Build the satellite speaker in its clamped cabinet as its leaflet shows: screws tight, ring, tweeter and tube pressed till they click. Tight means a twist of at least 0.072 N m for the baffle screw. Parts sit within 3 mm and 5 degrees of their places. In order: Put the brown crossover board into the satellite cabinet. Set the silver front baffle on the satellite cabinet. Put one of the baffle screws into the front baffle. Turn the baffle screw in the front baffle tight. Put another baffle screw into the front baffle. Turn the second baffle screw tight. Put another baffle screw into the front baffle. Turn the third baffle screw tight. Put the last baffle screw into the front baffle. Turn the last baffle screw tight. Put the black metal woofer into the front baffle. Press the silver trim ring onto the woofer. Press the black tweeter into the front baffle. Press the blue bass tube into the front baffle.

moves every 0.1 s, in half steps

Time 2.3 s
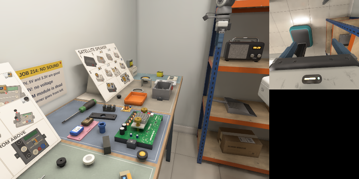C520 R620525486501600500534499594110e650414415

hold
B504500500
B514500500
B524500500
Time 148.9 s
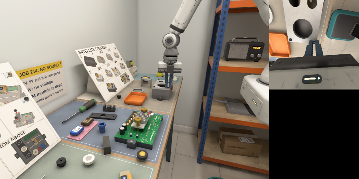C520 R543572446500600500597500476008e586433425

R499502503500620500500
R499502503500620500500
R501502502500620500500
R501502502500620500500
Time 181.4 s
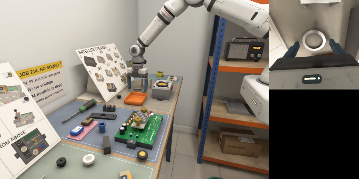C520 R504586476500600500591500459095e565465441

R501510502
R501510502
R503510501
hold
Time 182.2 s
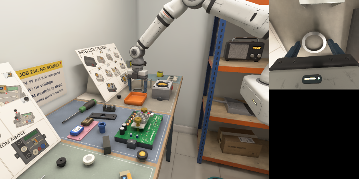C520 R504588476500600500591500459083e564467442

hold
hold
hold
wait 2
R500482500
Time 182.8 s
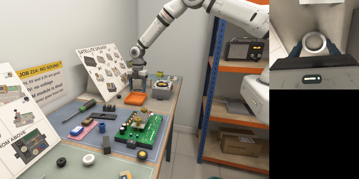C520 R504588476500600500591500459074e564467442

R502458499
R510430493
R523414487
R547418473500498500500
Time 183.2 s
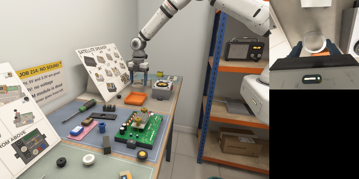C520 R506575475500600500591500459074e569457439

R573436459
R593464449
R599488447
R592498450
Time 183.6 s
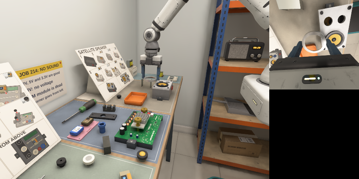C520 R525566465499600500592501460074e581440432

R577500457
R554504470
R534508482
R514506491
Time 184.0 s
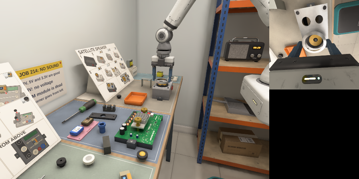C520 R537567458500600500592500460074e587434429

hold
R502500499
hold
hold
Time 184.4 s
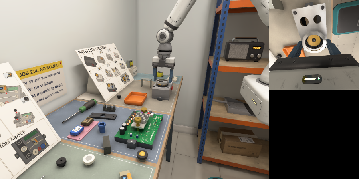C520 R538567457500600500592500460074e587434429

R500502500
R500504500
R500506500
R500508500
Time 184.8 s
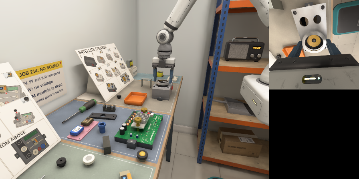C520 R538568457500600500592500460074e586435429

R500510500
R500510500
R500510500
R500510500
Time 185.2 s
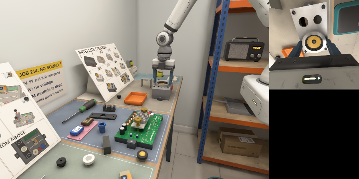C520 R538571457500600500592500460074e585436430

R500510500
R500510500
R500514500
R500518500
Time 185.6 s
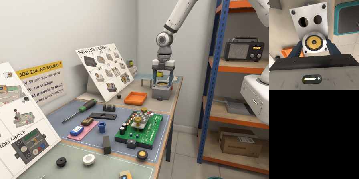C520 R538571457500600500592500460074e584437431

hold
hold
R500510500
R500504500
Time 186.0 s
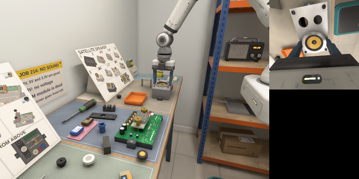C520 R538571457500600500592500460074e584437431

R500498500
R500494500
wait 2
R500498500
hold
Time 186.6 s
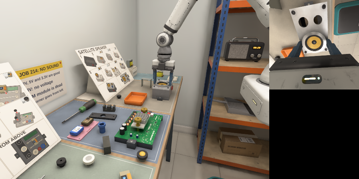C520 R538571457500600500592500460074e585436430

hold
hold
R500500500
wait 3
R500500500500500500511
hold
hold
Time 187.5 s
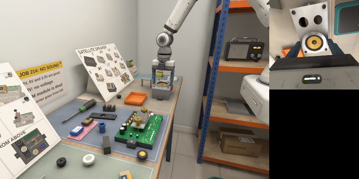C520 R537571457500600500592500460085e585436431

hold
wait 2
R501476497500498500500
R499454489500496500465
R491456458500492500500
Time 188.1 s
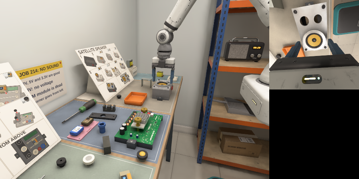C520 R537568457500600500592500461085e587434429

R479472423500488500500
R469486397500484500500
R469496387500482500500
R470500384500480500500
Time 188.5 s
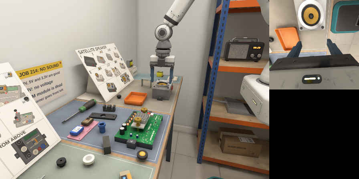C520 R532563436500600501596500472074e586431417

R467500383498480501500
R467500383497482499500
R467500383497482499500
R467500383498482501500
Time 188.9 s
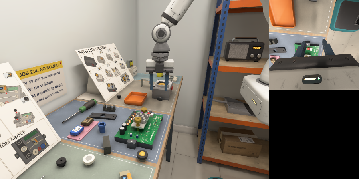C520 R525563411500600500599500486050e583431404

R469500382498482501500
R467500383500480500500
R467500383500480500500
R467500383498482501500
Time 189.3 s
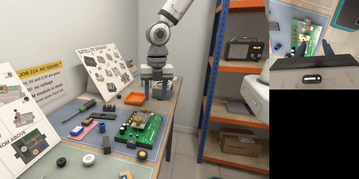C520 R519563389500600501600500499050e579434391

R467500383498482501500
R467500383498482501500
R467500383498480501500
R468504385498480501500
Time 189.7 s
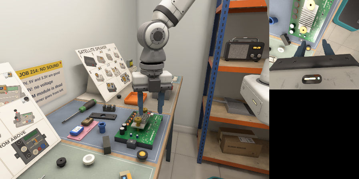C520 R511563363500600501599500513050e575439378

R469514388500482500500
R476536412500484500500
R483556441497486499500
R491554471498492501500
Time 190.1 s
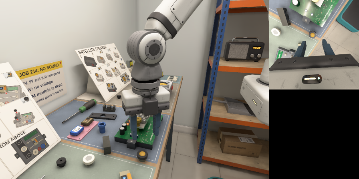C520 R505570340500600501596500527050e570449367

R496542491498496501500
R501522497
hold
hold
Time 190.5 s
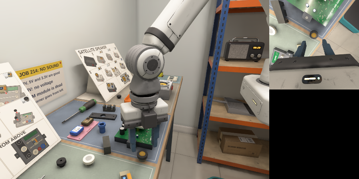C520 R505576339500600500596500529050e568453365

hold
hold
R497510512
R494522520
R494528516
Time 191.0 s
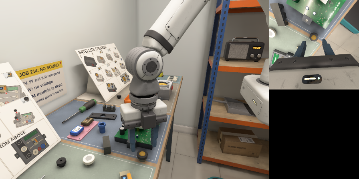C520 R504578341500600500596500529050e566454366

R497524508
R499512503
R501504502
hold
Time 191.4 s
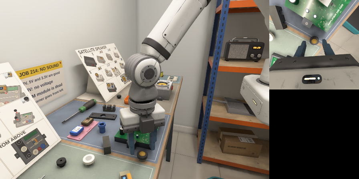C520 R504582342500600500596500529050e565456366

hold
hold
R500504500
R500508500
R500510500
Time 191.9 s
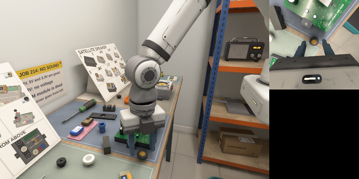C520 R504583342500600500596500529050e564457366

R499508498
R500508500
R502508499
R502508499
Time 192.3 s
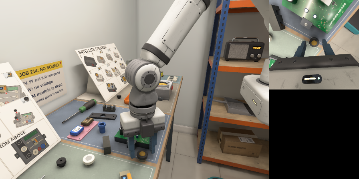C520 R504585342500600500596500529050e564458366

R500508500
R500506500
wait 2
R500498500500500500468
hold
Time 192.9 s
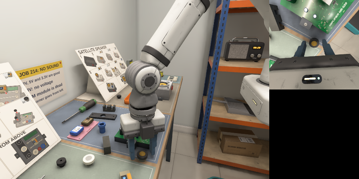C520 R504586342500600500596500529050e563459365

hold
hold
hold
hold
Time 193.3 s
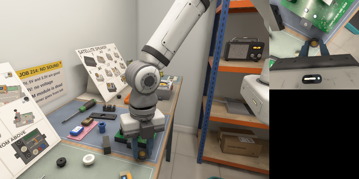C520 R504586342500600500596500529031e563459366

hold
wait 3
R500482500
R501460502
R504432509
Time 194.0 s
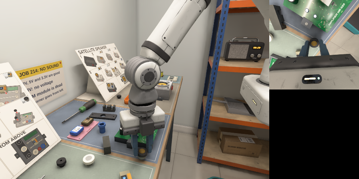C520 R504582342500600500596500529030e565456366

R508416521
R515420550
R521436578
R525462599
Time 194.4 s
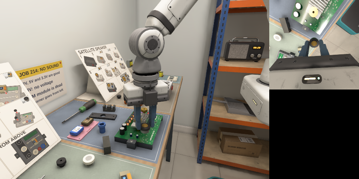C520 R507565352500600500596500529030e572443374

R527486609
R528498611
R528498611
R531500612
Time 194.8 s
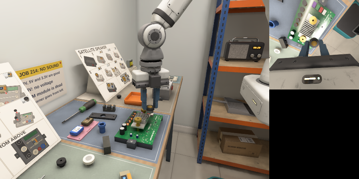C520 R512564373500600499596500529030e576437387

R531500612
R530500610
R530498610
R529500612
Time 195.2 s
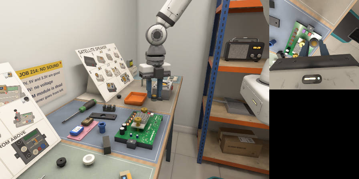C520 R519564401500600499596500529030e579433399

R529500612
R531500612
R530498610
R528498611
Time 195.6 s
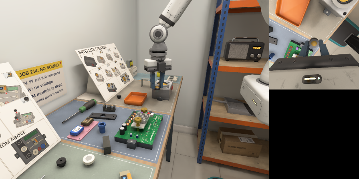C520 R526563425500600499596500529030e583432412

R528500611
R529500612
R531500612
R530500610503500501500
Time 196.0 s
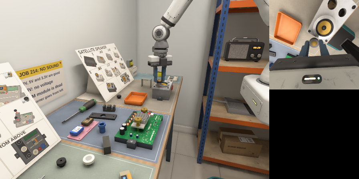C520 R532564449500600499596500529030e586433424

R527500609
R524500597
R520502579
R513510551
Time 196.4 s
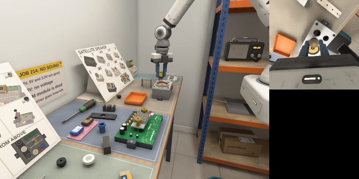C520 R537564470500600500596500529030e589435435

R507518528
R502514510
hold
hold
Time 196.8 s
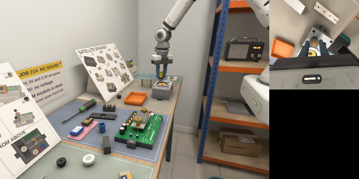C520 R538567474500600500596500529030e588437437

R500498500
hold
R500502500
R500506500
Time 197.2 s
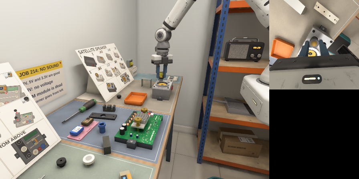C520 R538567474500600500596500529030e588437437

R500506500
R500506500
R502508499
R502510499
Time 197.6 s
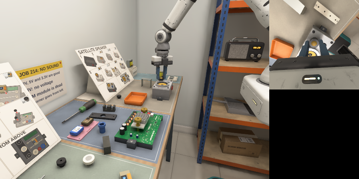C520 R538569474500600500596500529030e587438438

R500510500
R500508500
R500510500
R500510500
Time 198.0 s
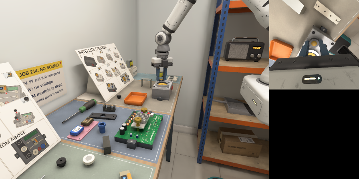C520 R538571474500600500596500529030e586440439

R500510500
R500508500
R500512500
R500514500
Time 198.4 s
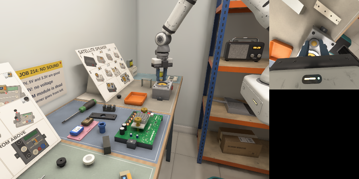C520 R538571474500600501596500529030e585440439

R500516500
hold
hold
R500508500
R500504500
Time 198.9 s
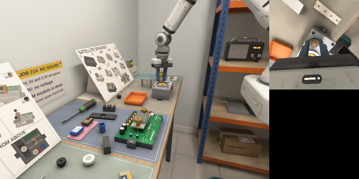C520 R538572474500600500596500529030e585440439

R500500500
R500496500
hold
hold
R500498500
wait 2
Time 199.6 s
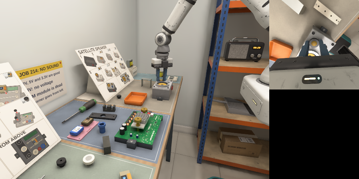C520 R538572474500600500596500529030e586440439

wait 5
R500500500500500500510
hold
hold
hold
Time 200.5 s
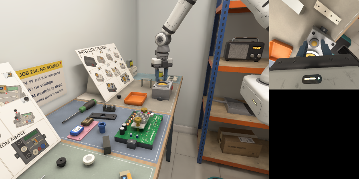C520 R538572474500600500596500529040e586440439

hold
hold
R500478500
R497456495500496500506
R478454468500486500500
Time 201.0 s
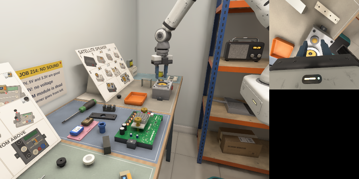C520 R538566473500600500595500531041e587438437

R458466438500474500500
R441482417500466500500
R434494407500464500500
R434500403498462501500
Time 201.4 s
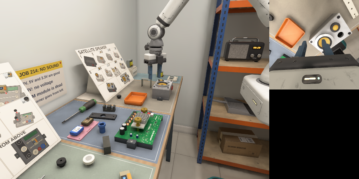C520 R525562455500600501584500554046e584436427

R432500402498462501500
R432500402500462500500
R432500402500462500500
R432500402498462501500
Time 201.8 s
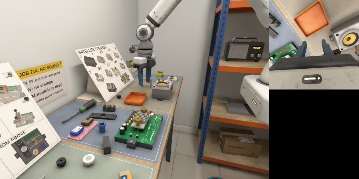C520 R510562433500600501565500576046e576439417

R432500404498462501500
R432500404500462500500
R432500402500462500500
R432500402498462501500
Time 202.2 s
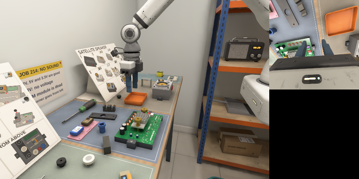C520 R495563412500600501541499591046e568445406

R432500404498462501500
R432500404498462501500
R432500402498462501500
R432500402500462500500
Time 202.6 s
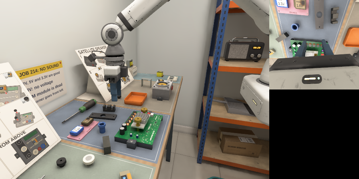C520 R480563390500600500513500599046e560454395

R436506406501462502500
R448526423499466503500
R461544445498474501500
R478546473498484501500
